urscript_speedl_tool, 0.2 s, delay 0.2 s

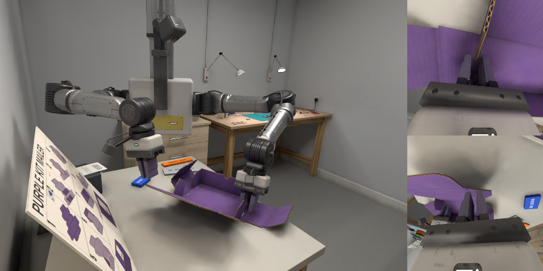R -139 298 609, 18 98 -12, -84 22 50, 9. L 155 417 648, -15 96 -25, -86 0 51, 19. Base. Camera 437, 1 29 96, 100 -4 0

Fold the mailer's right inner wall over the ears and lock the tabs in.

speedl(in_tool([0.009, 0.047, 0.128, 0.09, -0.01, 0.00]), a=5) # right
rq_move(255) # right
speedl(in_tool([0.000, 0.000, 0.000, 0.00, 0.00, 0.00]), a=5) # left
rq_move(144) # left
set_base([0.000, 0.000, 0.00])
